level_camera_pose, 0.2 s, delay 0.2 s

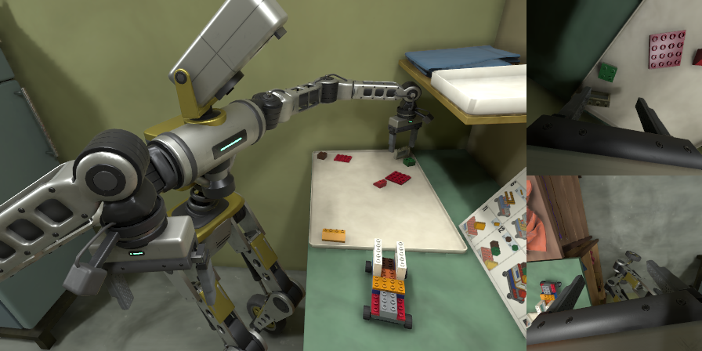R -169 339 271, 0 100 0, -100 0 2, 110. L 477 534 1037, -1 100 0, -95 -1 -31, 80. Base. Camera 609, -5 51 86, 99 10 0
R458585318500600500400500502110 L619634509499600500405499469080 B500500500

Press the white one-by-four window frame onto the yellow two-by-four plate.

L625636520499600500407500463080
